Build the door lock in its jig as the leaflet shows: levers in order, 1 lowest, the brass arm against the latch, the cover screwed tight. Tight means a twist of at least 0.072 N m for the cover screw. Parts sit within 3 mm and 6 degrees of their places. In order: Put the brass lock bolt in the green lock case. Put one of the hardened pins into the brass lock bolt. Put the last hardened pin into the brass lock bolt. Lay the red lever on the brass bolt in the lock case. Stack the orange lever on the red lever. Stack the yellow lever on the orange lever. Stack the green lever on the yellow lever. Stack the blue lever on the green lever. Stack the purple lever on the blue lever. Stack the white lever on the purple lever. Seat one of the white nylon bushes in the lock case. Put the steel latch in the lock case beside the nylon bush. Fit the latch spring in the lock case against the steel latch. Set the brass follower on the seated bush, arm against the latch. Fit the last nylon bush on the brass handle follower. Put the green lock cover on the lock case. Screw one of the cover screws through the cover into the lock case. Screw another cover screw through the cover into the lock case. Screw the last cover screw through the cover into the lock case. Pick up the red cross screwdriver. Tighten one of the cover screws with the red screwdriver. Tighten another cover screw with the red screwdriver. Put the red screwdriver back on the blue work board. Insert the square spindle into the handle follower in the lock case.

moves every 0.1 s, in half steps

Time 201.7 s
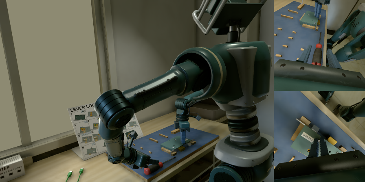C511 R556625511500600500504500400007e614562557 L512618457566549557565500424050e486535377

R500500500500620500500
R498500500500622500500
R498500500500622500500e516534477
R498500500500620500500
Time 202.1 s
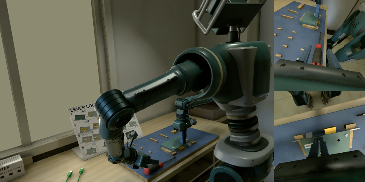C511 R557625511501600500418501443007e618570552 L512618457566549557565500424050e486535377

R498500500500620500500
R498500500500622502500
R498500500500622502500
R498500500500622502500
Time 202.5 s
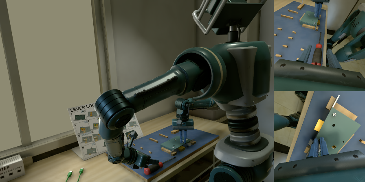C511 R557626511501600500404501527007e622578545 L512618457566549557565500424050e486535377

R498500500500614500510
R498500500500574500508
hold
hold
